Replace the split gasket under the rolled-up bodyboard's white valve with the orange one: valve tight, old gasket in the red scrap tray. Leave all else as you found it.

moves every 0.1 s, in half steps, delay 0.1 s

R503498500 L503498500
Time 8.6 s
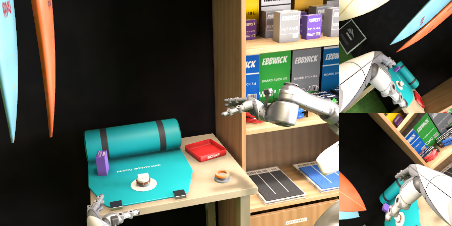C520 R544625590404514523524504597104t509490633i525612635m507613635r489613631e656647591 L451659491545509589589505454104t509510633i525388635m507387635r489387631e482711371

B502502498
B507508493
B513516487
L496502499 B520524480
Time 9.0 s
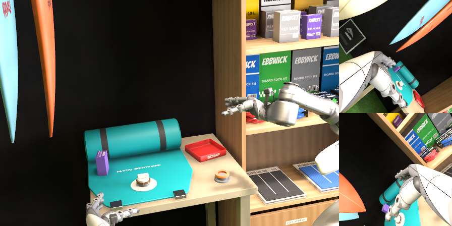C520 R544625591404514524525504597104t509490633i525612635m507613635r489613631e656647590 L450658493546510588588505453104t509510633i525388635m507387635r489387631e480711372

B527531475
B533538469
B537543464
B541547460
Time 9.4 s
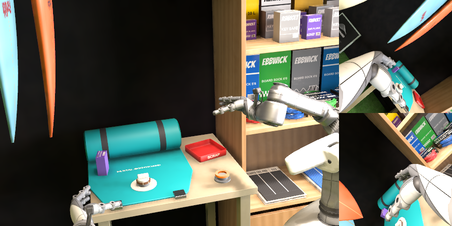C520 R537625596406514532533504594104t509490633i525612635m507613635r489613631e650647587 L435659506553510584584505446104t509510633i525388635m507387635r489387631e459711381

B544550458
B545551457
B546552456
B546551456
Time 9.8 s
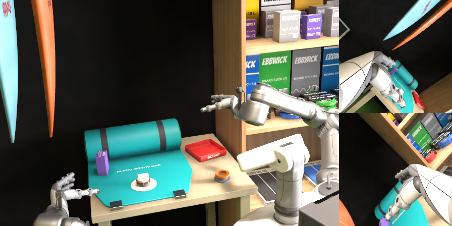C520 R528625605411514543544504590104t509490633i525612635m507613635r489613631e640647582 L416659528563509577577505436104t509510633i525388635m507387635r489387631e425711401

B544550458
B541547461
B537542464
B532536469
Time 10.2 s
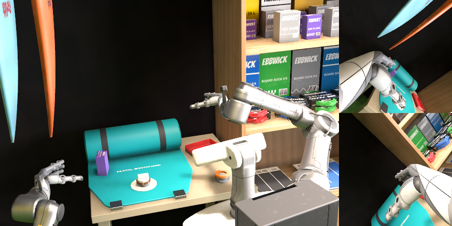C520 R521625615417514554555504583104t509490633i525612635m507613635r489613631e629647578 L400659552572509569569505427104t509510633i525388635m507387635r489387631e393711426

B526531474
B520524480
B514516486
B507508494
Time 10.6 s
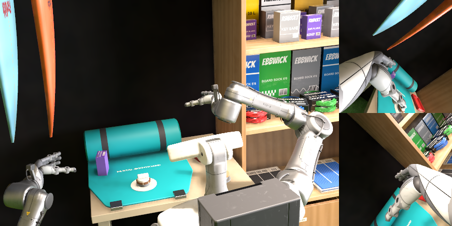C520 R517625621421514560561504579104t509490633i525612635m507613635r489613631e622647576 L392659567577509563563505423104t509510633i525388635m507387635r489387631e375711443

hold
hold
hold
hold
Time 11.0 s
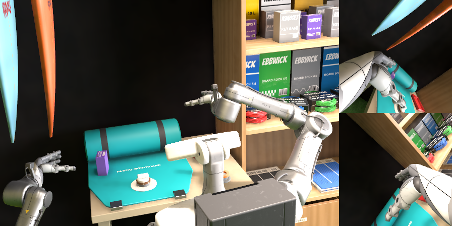C520 R518625621421514560561504579104t509490633i525612635m507613635r489613631e621647576 L392659568577510563563505422104t509510633i525388635m507387635r489387631e372711446

hold
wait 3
Lr500504501
Lr499525499
Li501500500r499561478
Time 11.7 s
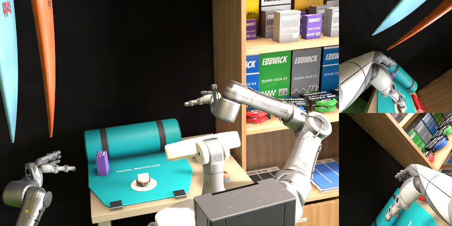C520 R517625622421514560561504579104t509490633i525612635m507613635r489613631e620647576 L392659568577509563563505422104t509510633i525388635m507387635r489387631e372711446

Lr500563450
Lr502540444
Lr502511462
Lr501499487
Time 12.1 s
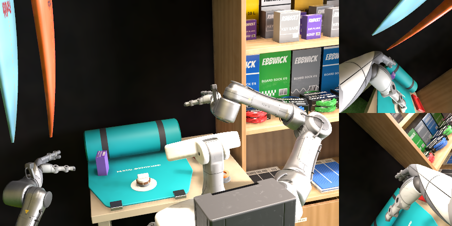C520 R517625622421514560561504579104t509490633i525612635m507613635r489613631e620647576 L392659568577509563563505422104t509510633i526388635m507387635r488456587e372711446

Lr500500496
R503500499t500502501i500498501m500498500r500498500 L504498499t501496501i500503501m500502500r500500498
R501506498501498496500t501505501i500494501m500494500r500494500 L510502503499500504500t501492501i500507501m500506500
R501514498501496490500t501509500i500491500m500491500r500491500 L518506510497502510500t502490500i500510500m500509500
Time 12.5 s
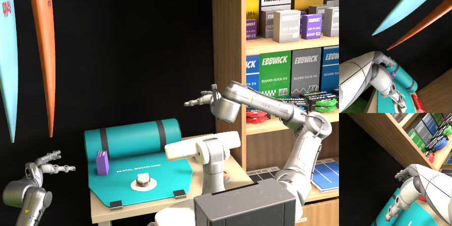C520 R517625622421514560561504579104t509490633i525612635m507612635r489613631e620647576 L392659568577509563563505422104t509509633i526388635m507388635r489457572e372711446

R501524498501492484500t502510500i500492499m500489500r500490500 L529510520493504517500t502490500i500510500m500511500
R501532498503488478500t502510500m500489500r500489500 L539512527490504524500t502490500i500509499m500511500
R501542498503484472500t501504500i500495499m500495500r500495500 L550516535486504529500t502490500i500509500m500511500
R499548497504484468500t501505500m500495500r500495500 L557520539485504533500t502489500i500510500m500511500
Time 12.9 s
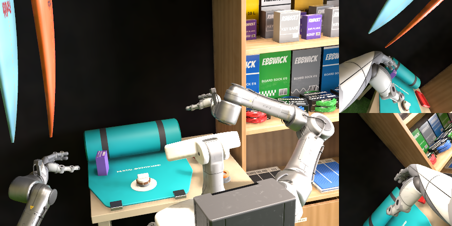C520 R517630621420522556557496582082t511502634i525600635m506600635r489601631e623648575 L397662573577521561560508421080t511497634i526401636m506400635r489457571e370706449

R499550497504482468500t500502500i500498500m500499500 L559522540485506533500t502490500i500511500m500511500
R499550497504482468500t501513500i500493501m500496500 L556522541485506533500t502490500i500511500m500511500
R499550497504484468500t500501500i500498500m500499500 L558522542485506533500t502490500i500511500m500511500
R496548499505484466500 L559522540485504533500t501492500i500505500m500505500
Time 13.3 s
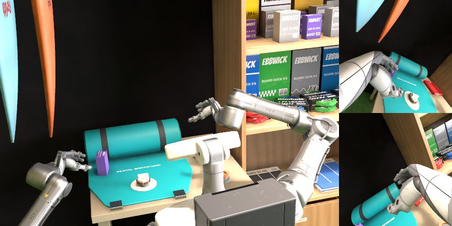C520 R516642621421540547544482588072t512508634i525596635m506596635r489596631e628649572 L409668581571545554555513417054t513484634i526414635m506414635r489457571e367697460

R494548498503482465500 L559522540487504534500t500498500i500505500m500505500
R495548496502482467500 L559522540487506534500t500498500i500503500
R497550497504484468500 L560522542485506533500t500496499i500504499m500504499
R497550497504484468500 L560524542485506535500t500501500i500501500m501500500
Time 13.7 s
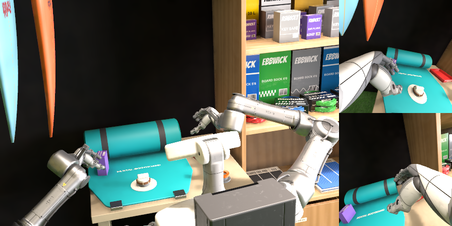C520 R515653621428558539526470592072t511507634i525595635m506595635r489596631e629650571 L421674590559567545548516414040t514478634i526422636m506422635r489457571e367691476

R494550498504482468500 L560524541485506533500t500499500m501500500
R492550498502482467500 L560524541485506533500t500492499i499504500m500504499r500500499
R493550496503484465500 L560524541487506534500t500501500i499500500m499500500
R493550496505484466500 L560524542487506534500t500501500i500499500r500500501
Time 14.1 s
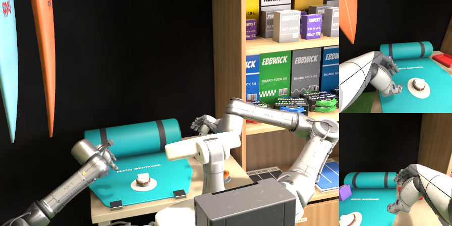C520 R514665620440573533506464593072t511507634i525595635m506595635r489596631e629651572 L433681599542584534540517410035t514475634i526424635m507423635r489457571e372685496

R493550496504482468500 L560524541485506533500t499504501m500498501r500500501
R493550496504482468500 L562524541485504533500
R493550496504484468500 L562526541487504534500
R492550498504484468500 L559526540488506532500
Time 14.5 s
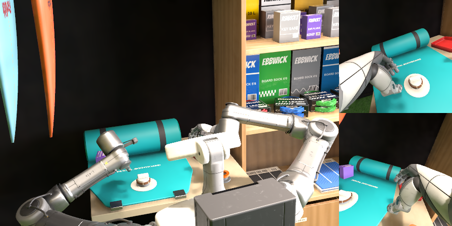C520 R513677620456585529485462591072t511507634i525595635m506595635r489596631e626652574 L445687608521595523532516406037t514476634i525423635m506423635r489457571e382680516

R490550497504484468500 L552522536488506530500
R491548495504484468500 L543518529490504524500
R492544493503486470500 L530512518493502517500
R494536494502488475500e477498514 L518508510497502510500
